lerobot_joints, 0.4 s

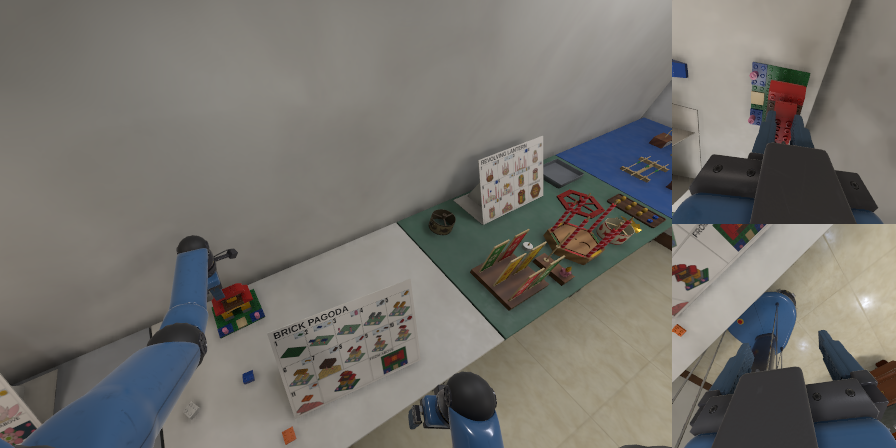R joints 2 -33 136 0 -103 0, 232 -221 218, 0 0 -100, -3 -100 0, 94. L joints 18 34 48 0 -82 101, 596 382 146, 0 0 -100, 87 49 0, 24. Torso joints 806. Base. Camera 110 0 991, 68 0 -73, 0 -100 0
{"right_j1.pos": 2.1, "right_j2.pos": -33.0, "right_j3.pos": 136.1, "right_j4.pos": 0.0, "right_j5.pos": -103.0, "right_j6.pos": -0.4, "right_grip.pos": 100, "left_j1.pos": 17.9, "left_j2.pos": 34.0, "left_j3.pos": 48.2, "left_j4.pos": 0.1, "left_j5.pos": -82.5, "left_j6.pos": 101.3, "left_grip.pos": 26, "t1.pos": 805.7, "forward.pos": 0.0, "left.pos": 0.0, "turn_left.pos": 0.0}

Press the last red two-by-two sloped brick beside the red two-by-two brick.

{"right_j1.pos": 1.9, "right_j2.pos": -32.7, "right_j3.pos": 136.0, "right_j4.pos": -0.1, "right_j5.pos": -103.2, "right_j6.pos": -0.2, "right_grip.pos": 100, "left_j1.pos": 17.9, "left_j2.pos": 34.9, "left_j3.pos": 45.4, "left_j4.pos": 0.2, "left_j5.pos": -80.6, "left_j6.pos": 101.3, "left_grip.pos": 0, "t1.pos": 805.6, "forward.pos": 0.1, "left.pos": 0.0, "turn_left.pos": 0.0}
